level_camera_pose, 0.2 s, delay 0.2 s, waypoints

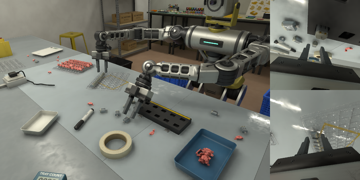R -215 445 1078, -4 99 -17, 98 0 -22, 40. L -32 452 625, -44 76 -47, 74 0 -68, 34. Base. Camera 486, -1 48 88, 100 2 0
R446611520496599483598500478040 L492613406456576453574500432034 B500500500

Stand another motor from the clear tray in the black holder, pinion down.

R446616520 L491617406456577453573500432034
